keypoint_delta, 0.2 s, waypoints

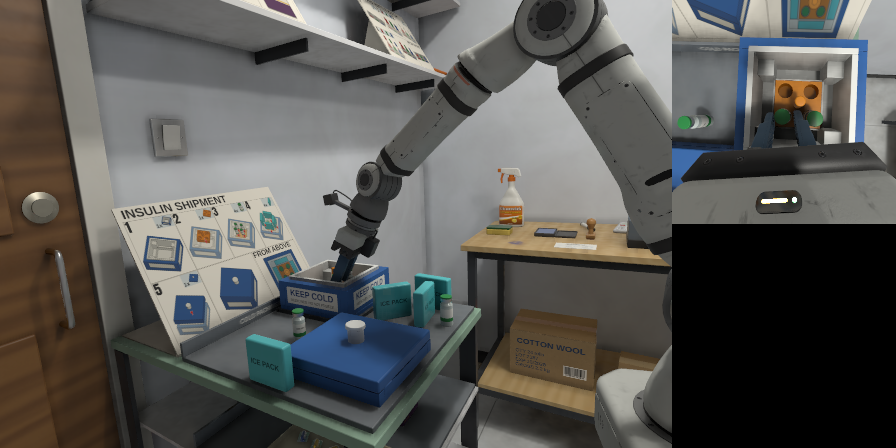R -9 253 820, -39 90 20, 46 0 89, 27. Camera 333, -1 17 99, 100 7 0

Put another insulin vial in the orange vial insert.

R500497499498500494504500507
